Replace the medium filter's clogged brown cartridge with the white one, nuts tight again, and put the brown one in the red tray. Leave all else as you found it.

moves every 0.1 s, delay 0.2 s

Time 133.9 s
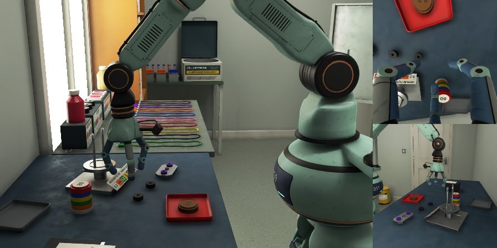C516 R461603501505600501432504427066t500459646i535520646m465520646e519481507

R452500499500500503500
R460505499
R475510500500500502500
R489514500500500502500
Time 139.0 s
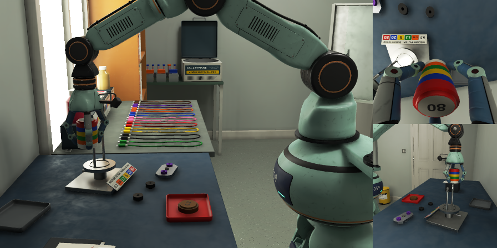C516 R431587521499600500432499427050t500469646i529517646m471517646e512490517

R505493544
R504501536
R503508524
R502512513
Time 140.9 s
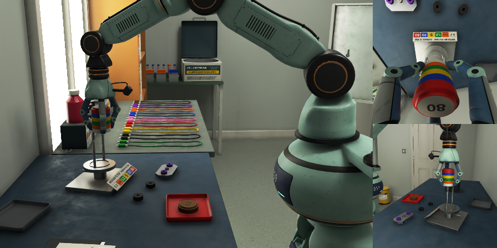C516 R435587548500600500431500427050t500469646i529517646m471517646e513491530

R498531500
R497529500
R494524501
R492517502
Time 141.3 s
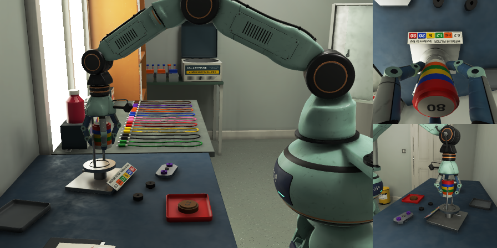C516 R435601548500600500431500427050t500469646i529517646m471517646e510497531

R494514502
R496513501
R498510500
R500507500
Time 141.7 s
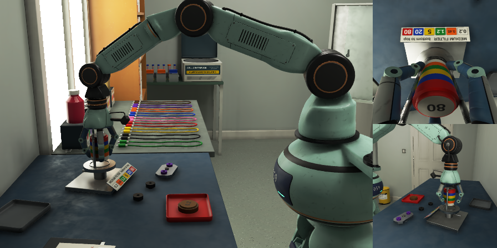C516 R432610549500600500431500427050t500469646i529517646m471517646e507505532

R500504500
R500503500
Rm516492495
hold
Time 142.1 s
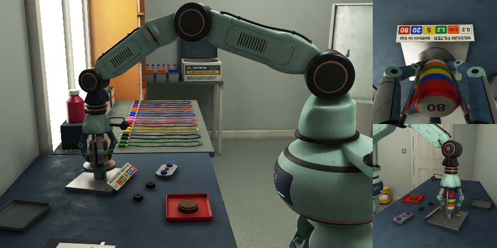C516 R432613549500600500431500427050t500469646i529517646m471517646e506507532

hold
R500501500t500506498i491496497m508496498
R500500500t500499500i499500500m500499500
R500498500t500498500i502501500m498501500
R500493500t500496500i503502500m496502500
R500480500t500489500i509505500m491505500
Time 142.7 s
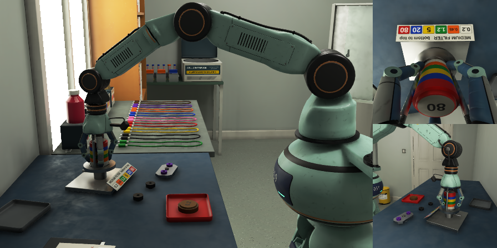C516 R432613549500600500431500427050t500468646i530517646m471517646e506507532

R501469500t500477500i519511500m481511500
R501462500t500475500i521512500m479512500
R500458500m485509500
R500456500i508505500m492505500
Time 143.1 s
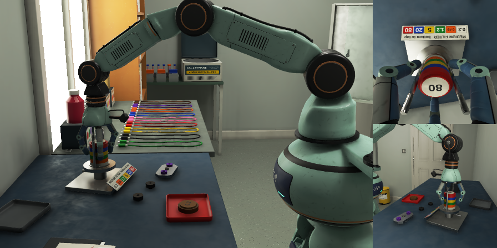C516 R432605549500600500431500427072t500456647i538522646m462522646e508503532

R502459501
R507466503
R516476506
R530488510
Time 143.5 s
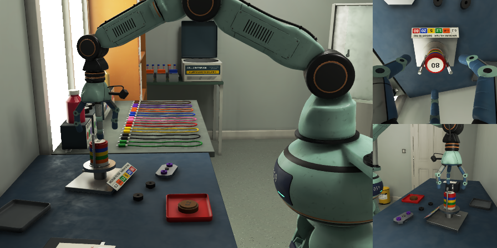C516 R432587549500600500431500427107t500439646i554531647m447531647e512493531

R542497514
R547504517
R549510518
R547518517
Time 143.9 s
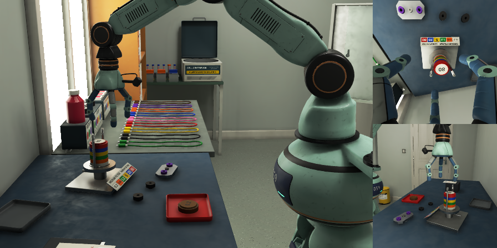C516 R444580553500600500431500427108t500438646i554531647m446531647e521481532

R542525515
R537533513
R532538511
R529542510
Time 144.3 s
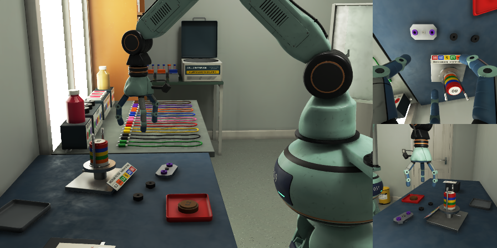C516 R465588560500600500431499428108t500438646i554531647m446531647e530472535

R526543510
R522541508
R516535506
R509527503
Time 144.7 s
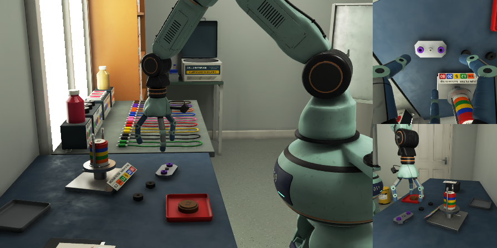C516 R478606564500600500431500428108t500438646i554531647m446531647e528476540

R504520501
R500511500
R500506500
hold
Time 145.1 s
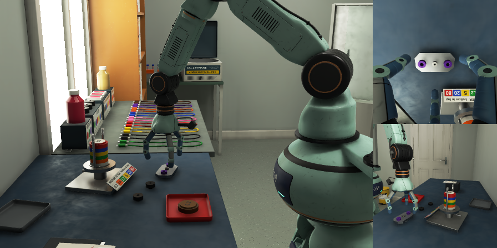C516 R483618566500600500431500428108t500438646i554531647m446531647e524482544

hold
R500500500
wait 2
R500503500
R499508500
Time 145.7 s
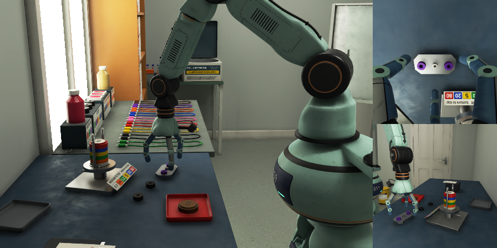C516 R483620566500600500431500428108t500438646i554531647m446531647e524483544

R499516500
R500522500
R500517500
R500509500
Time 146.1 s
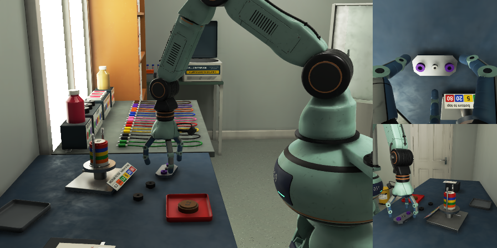C516 R483623566500600500431500428108t500438646i554531647m446531647e522485545

hold
hold
hold
Rt500507500i496498500m504497500
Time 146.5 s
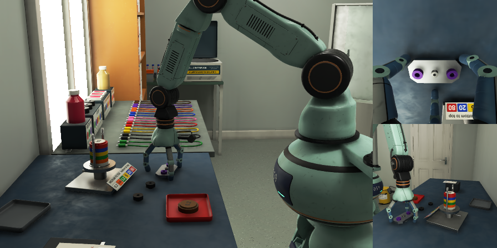C516 R483628566500600500431500428108t500438646i554531647m446531647e520489546

hold
Ri496498500m504497500
Rt500497500i496497500m505498500
Ri496497500m505498500
Ri500499500m505498500
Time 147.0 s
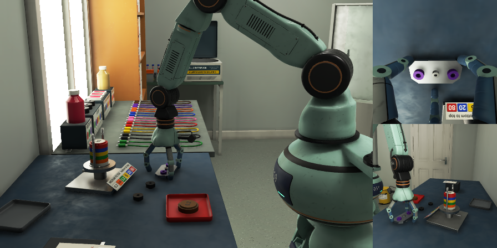C516 R483628566500600500431500428099t500444646i551529647m450528647e520489546

Ri501501500m504497500
Rm504497500
Rm504497500
Rm504498500
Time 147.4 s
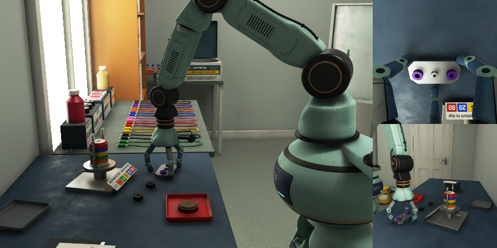C516 R483628566500600500431500428096t500440646i549528647m455526647e520489546

Rm504498500
Rm504498500
Rm504498500
Rm504498500
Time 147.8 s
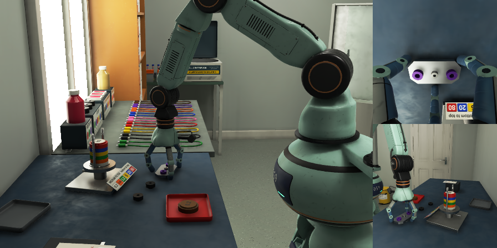C516 R483628566500600500431500428094t500440646i550529647m459523647e520489546

Rm504498500
Rm504498500
Rm504497500
Rm504497500
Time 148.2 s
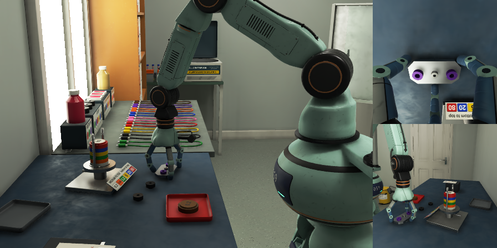C516 R483628566500600500431500428091t500440646i550529647m463521647e520489546

Rm504497500
Rm505498500
Rm505498500
Rm505498500
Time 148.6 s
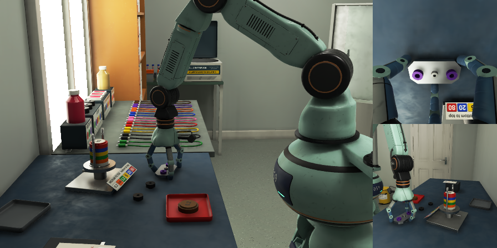C516 R483628566500600500431500428087t500440646i550529647m468518647e520489546

Rt500506500i498499500m502499499
Rt500509500i493496500m505497498
Rt500509500i491495500m506497498
Rt500508500i491495500m507496498
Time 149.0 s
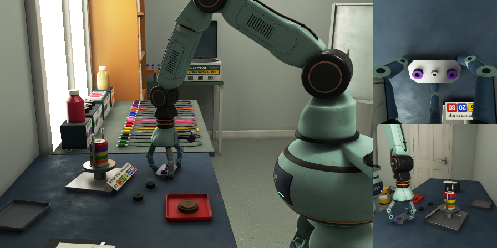C516 R483628566500600500431500428083t500442646i550529647m472516647e520489546

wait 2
Rt500510500i488493500m511494497
R500499500i487492499m511493496
R500494500
R499487500m511493496
R496474499i487493499
R492461497m512493496
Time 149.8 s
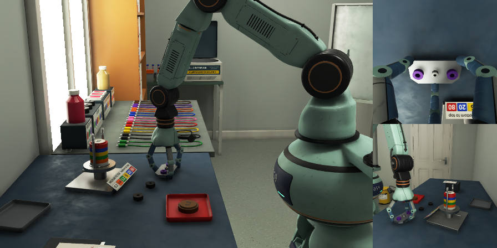C516 R483627566500600500431500428079t500445647i548528647m472516646e520488546

R485454494
R478451492
R475451491
R474451491
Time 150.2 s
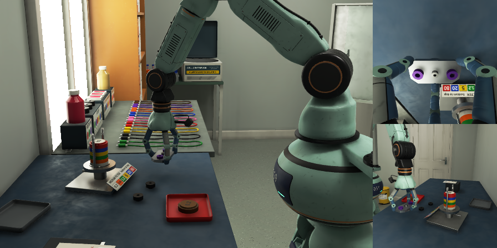C516 R479612565500600500431500428079t500445647i548528647m472516646e526479541

R470453490
R466458489
R460466486
R455475484
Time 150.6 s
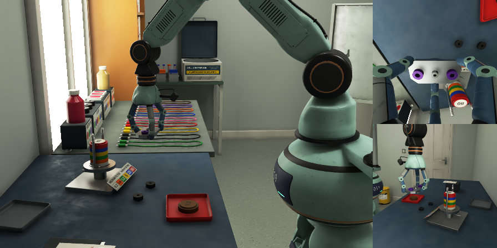C516 R467591561500600500431500427079t500445647i548528647m472516646e530473535

R451485483
R448492483
R454500485
R463505487i487494499m512494496
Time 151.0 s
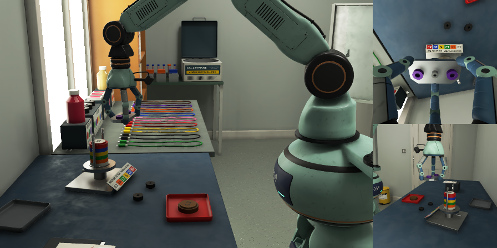C516 R447579554501600500431500427079t500445647i548528647m472516646e523479532

R478510493
R490513497
R497510500m511495497
R500505500
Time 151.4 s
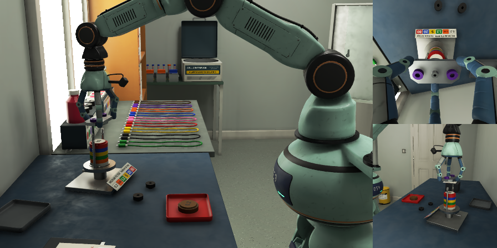C516 R431581549501600500431500427079t500445647i547529647m472516646e512493531

hold
Rm513493496
hold
hold
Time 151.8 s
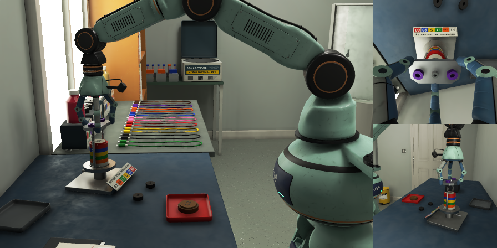C516 R431584549500600500431500427079t500445647i547529647m472517647e512494531

R501504500500499501500m512494496
R501508499500498501500
R501508499500498500500
R501507499
R500506500
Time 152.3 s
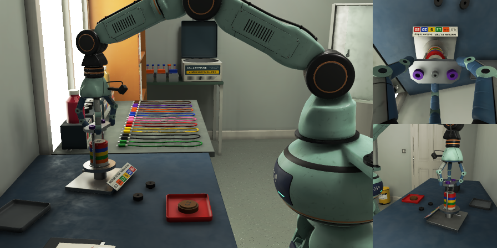C516 R431586549499600500432499426079t500445647i547529647m472517647e512494531

R500504500
hold
hold
hold
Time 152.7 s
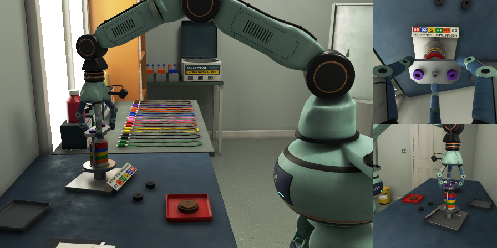C516 R431589549500600500433500426079t500445647i547529647m472517647e511495531

R500504500
R500508501500500501500
R501508501498500503500
R503506502496500506500
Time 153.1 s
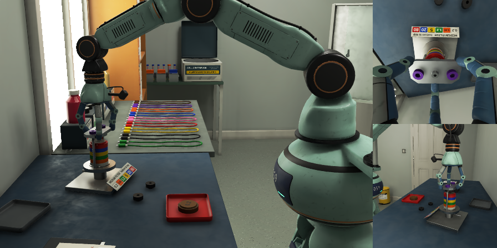C516 R431590549499600500433499426079t500445647i547529647m472517647e511495531

R502504501497500505500
R501504500t499509499m512495496
R500505500
R500504500
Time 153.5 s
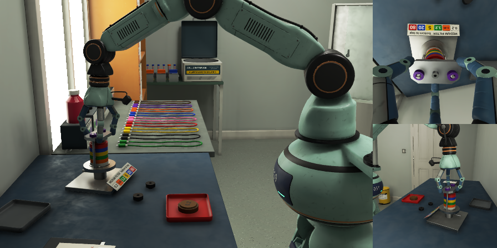C516 R432593549493600496433492426079t500446647i547530646m472517647e513493532

R499503499502500496500
R498503498504500494500
R498504498503500496500
R499504499
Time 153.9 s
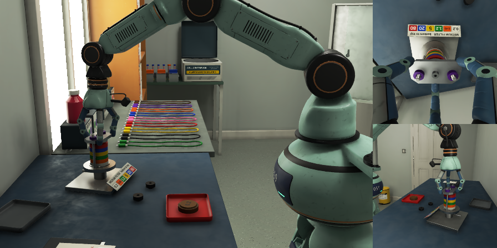C516 R431595549497600498433496426079t500446646i547530646m472518647e511495532

Rt499508500m513494496
hold
R500501500
hold
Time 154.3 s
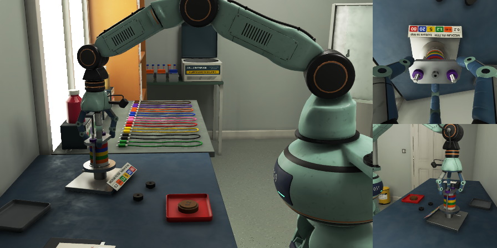C516 R431596549499600500433499426079t500446646i547529646m472517646e510498531

Rt499507500i491494500m510496497
Rt500502500i497498500m503499499
R500500500t500499500i501501500m499501500
R500496500t500497500i502502500m497502500
R500492500t500495500i504503500m496502500
R500483500t500487500i511506500m477512500
R501476500500500499500t500491500i509504500m476513500
R501479500t500498500i503500500m480510500
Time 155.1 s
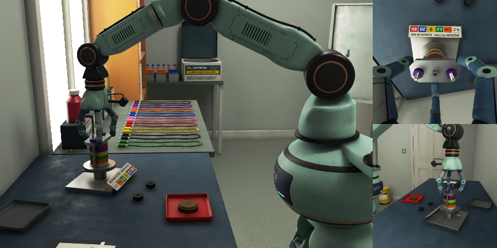C516 R431594549499600500433499426085t500443646i550531646m470519647e510497531

R500485500t500504500i497497500m491504499
R499493500
R500497500
R500499500i499499500
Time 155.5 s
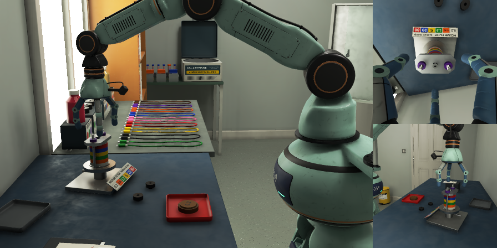C516 R431586549500600500433500426112t500435646i557534647m448531647e512494531

hold
hold
hold
R501497500500498500500t500512500i490494500m510494500
R503492500500497500500
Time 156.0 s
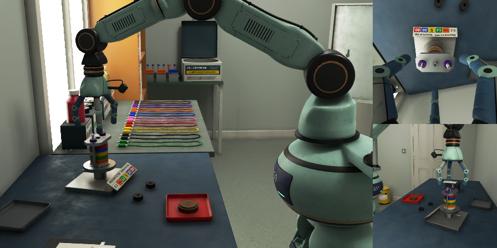C516 R431585549500600500433500426109t500438646i554532647m446531647e512494531

R511488498500494500500i490494500m510494500
R521488494500490500500t500505500i490494500m510494500
R535496490500486500500i490494500m511494500
R546506488500482500500t500503500i490494500m511494500
